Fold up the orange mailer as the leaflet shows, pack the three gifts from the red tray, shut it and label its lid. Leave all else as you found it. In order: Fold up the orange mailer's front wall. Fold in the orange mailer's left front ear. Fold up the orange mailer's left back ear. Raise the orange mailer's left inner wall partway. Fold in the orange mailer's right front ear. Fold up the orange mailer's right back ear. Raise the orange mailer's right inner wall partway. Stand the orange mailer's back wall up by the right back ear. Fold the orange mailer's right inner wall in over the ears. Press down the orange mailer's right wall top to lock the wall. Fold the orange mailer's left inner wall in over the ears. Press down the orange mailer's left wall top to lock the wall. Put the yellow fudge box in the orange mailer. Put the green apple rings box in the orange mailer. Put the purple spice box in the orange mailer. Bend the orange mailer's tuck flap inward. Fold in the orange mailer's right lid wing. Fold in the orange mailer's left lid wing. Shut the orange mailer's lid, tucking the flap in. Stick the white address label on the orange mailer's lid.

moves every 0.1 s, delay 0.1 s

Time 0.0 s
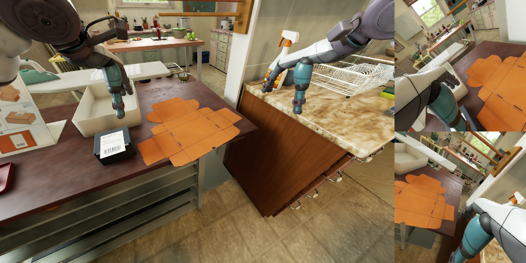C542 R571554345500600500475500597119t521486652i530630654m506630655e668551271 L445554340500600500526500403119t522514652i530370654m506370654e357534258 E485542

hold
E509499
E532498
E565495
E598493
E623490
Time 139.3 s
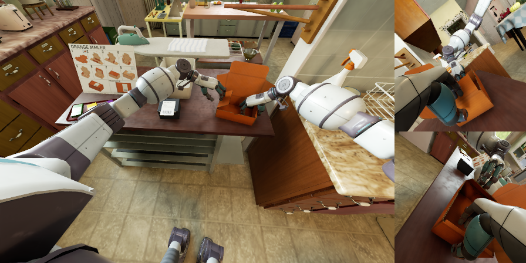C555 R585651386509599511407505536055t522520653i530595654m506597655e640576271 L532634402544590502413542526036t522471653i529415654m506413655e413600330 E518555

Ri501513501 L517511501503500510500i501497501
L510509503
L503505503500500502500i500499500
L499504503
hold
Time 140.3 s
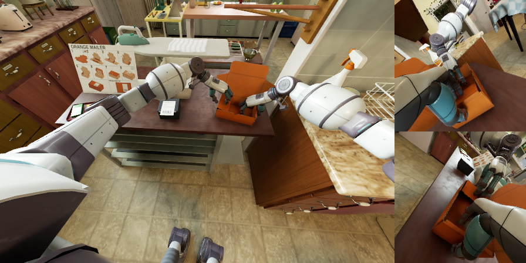C555 R585651386509599511407505536055t521520653i530596654m506597655e640576271 L539639401524597507406521528038t522471653i530413655m506413655e420595335 E518555

L504516507500500511500
L504515507499500509500
L503514508498501507500
L503512508498500505500e514494506
Rt500501500 L502509506499500503500
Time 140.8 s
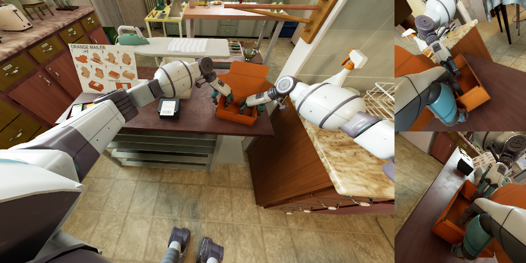C555 R585651386509599511407505536055t521520653i530596654m506597655e640576271 L540646403506600507404504529037t522471653i530414654m505413655e429592339 E518555

Li499500501m501500500
hold
hold
L499505502500500501500t500499500i500501500
Ri502514501 L499506502t500495500
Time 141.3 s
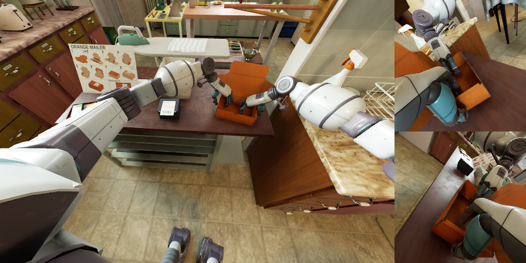C555 R585651386509599511407505536056t521520653i530596654m506597655e640576271 L540647404504600507404502529038t522471653i529413655m506413655e431590340 E518555

L498506502
Ri502515501 L498506502500500501500t500496500
Rt499500500 L498506503t500496500
L498505503
L498504503t500497500
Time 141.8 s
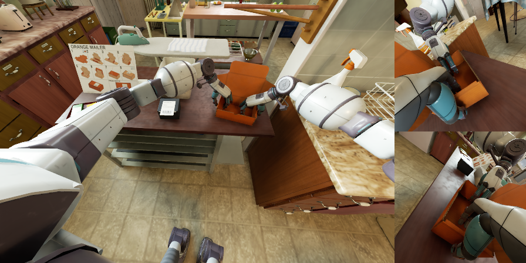C555 R585651386509599511407505536056t521520653i530596654m506597655e640576271 L539649404502600507404500529032t522466653i529414655m506413655e430590340 E518555

L498504503t500497500
L497504503t499497500
Rt501500500i501515501 L497504503t499497500
L497504504t500497500
L497504504t500497500
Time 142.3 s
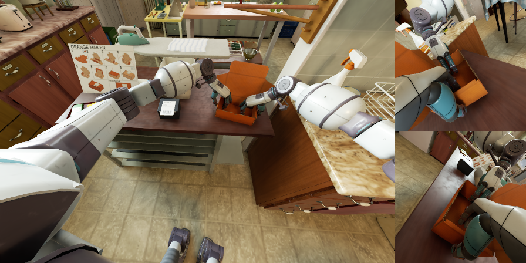C555 R584651386509599511407505536056t521520653i530597655m506597655e640576271 L538649404502600507404500529028t521460653i529413655m506412655e429591340 E518555

Ri502512501 Lt500497500
L499504503t500501500i500502500
Ri502509501 Lt501488496i500511498m500505499
Ri502508501 Lt503474490i500520495m500510497
Ri502507501 L500504502t505465485i500525492m500512496
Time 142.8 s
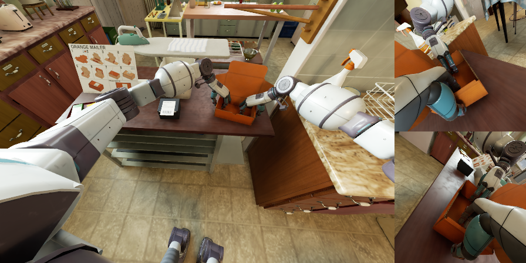C555 R584651386509599511407504535058t522520653i530601655m506597655e640576271 L537649405502600507404500529024t521458653i529415655m506413654e429591339 E518555

Rt499500500i502506501
Ri501506501 L503501501499500500500t505470486i500521492m500509497
Ri501506501 Lt504473488
R503519499t500498500i501508500m500501500 Lt504477490
R503512499t500495500i501512500m500505500 Lt503483493i499513495m500503499
